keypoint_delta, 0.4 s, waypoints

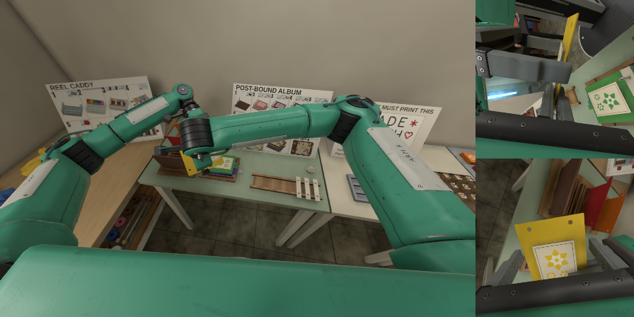R -135 420 354, -22 86 46, -38 -51 77, 110. L -99 409 401, 49 50 -72, -21 87 45, 5. Camera 1392, 0 77 64, 100 0 0

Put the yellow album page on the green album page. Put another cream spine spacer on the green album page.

R500500500493490515508510485 L500500500501496498499504503
